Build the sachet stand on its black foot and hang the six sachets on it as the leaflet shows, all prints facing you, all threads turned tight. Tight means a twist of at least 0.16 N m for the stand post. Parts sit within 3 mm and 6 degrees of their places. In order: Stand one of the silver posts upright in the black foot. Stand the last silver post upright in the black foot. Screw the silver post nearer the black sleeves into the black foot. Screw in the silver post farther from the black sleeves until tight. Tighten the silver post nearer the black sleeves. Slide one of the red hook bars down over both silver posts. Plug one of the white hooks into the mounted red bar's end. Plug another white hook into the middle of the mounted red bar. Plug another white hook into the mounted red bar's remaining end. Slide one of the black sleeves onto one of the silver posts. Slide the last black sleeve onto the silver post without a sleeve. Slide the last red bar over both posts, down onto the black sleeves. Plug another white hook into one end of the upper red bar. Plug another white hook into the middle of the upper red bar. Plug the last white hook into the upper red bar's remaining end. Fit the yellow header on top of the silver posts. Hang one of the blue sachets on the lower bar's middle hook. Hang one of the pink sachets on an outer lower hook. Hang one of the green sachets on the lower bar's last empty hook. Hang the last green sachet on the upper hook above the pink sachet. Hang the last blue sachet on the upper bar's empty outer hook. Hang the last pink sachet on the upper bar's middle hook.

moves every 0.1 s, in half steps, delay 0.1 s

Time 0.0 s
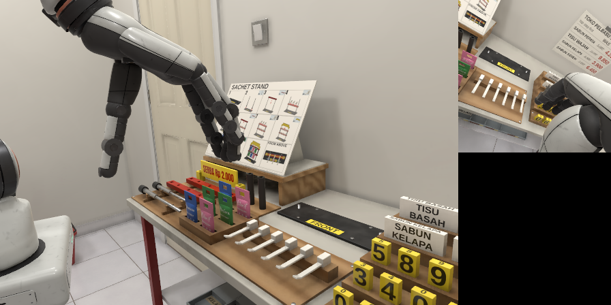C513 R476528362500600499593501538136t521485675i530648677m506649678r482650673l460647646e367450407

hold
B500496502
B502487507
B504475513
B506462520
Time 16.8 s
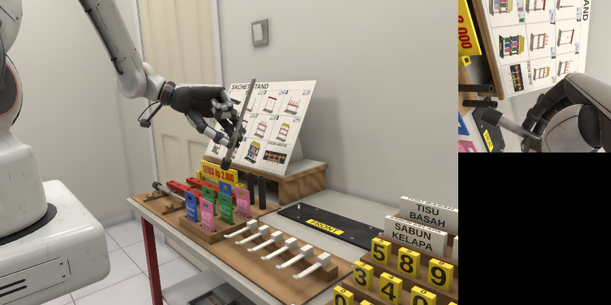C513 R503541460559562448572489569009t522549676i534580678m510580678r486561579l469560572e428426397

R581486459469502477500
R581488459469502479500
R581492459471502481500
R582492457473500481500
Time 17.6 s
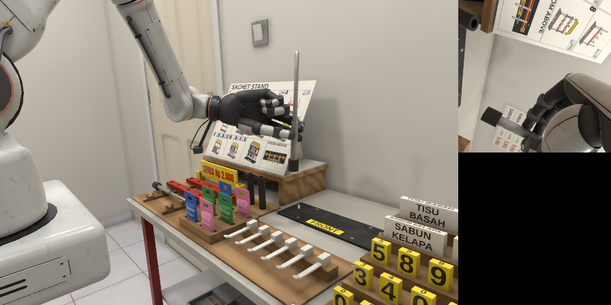C513 R539536441567521429573499568009t522549676i534580678m510580678r486561579l469560572e444437405

R592522445
R590524445500498498500
R584528447
R578532449t504531488i497487495m498483491
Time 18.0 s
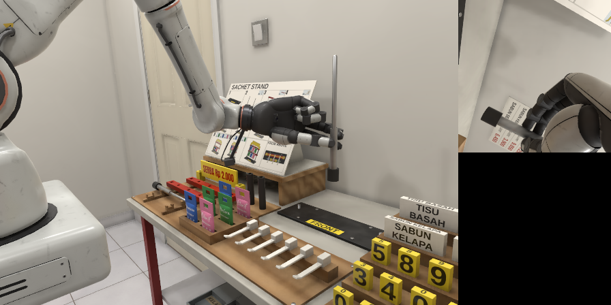C513 R559541429567517428573500568009t522549676i534580678m510580678r486561579l469560572e456442403

R566540457
R553546466
R537554475
R525556483
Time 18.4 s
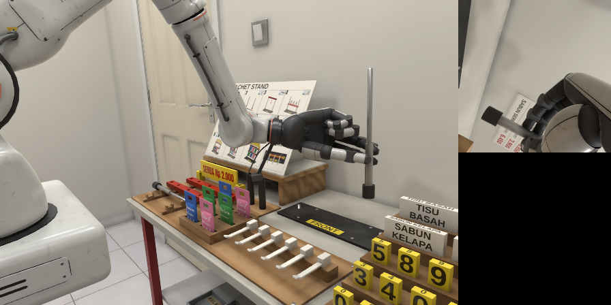C513 R574549420567516428573500568009t522549676i534580678m510580678r486561579l469560572e467448401

R514554489
R508544494
R504530496
R502518498
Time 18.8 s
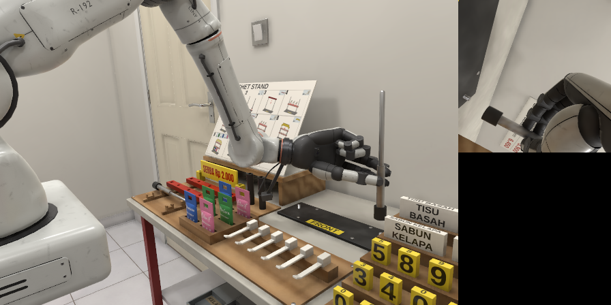C513 R578560418567516428573500568009t522549676i534580678m510580678r486561579l469560572e472457403

R500508498
hold
R498498498
hold
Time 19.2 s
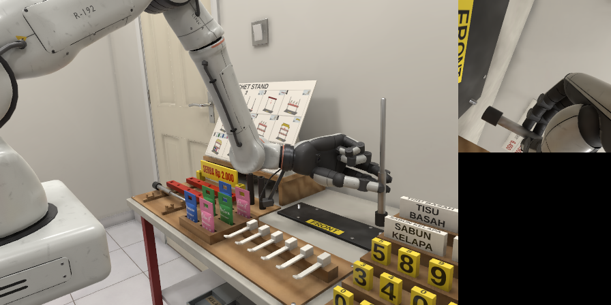C513 R578563418568517428573500569009t522549676i534580678m510580678r486561579l469560572e473459404

hold
hold
hold
R498498498
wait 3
R500504500
R500510502
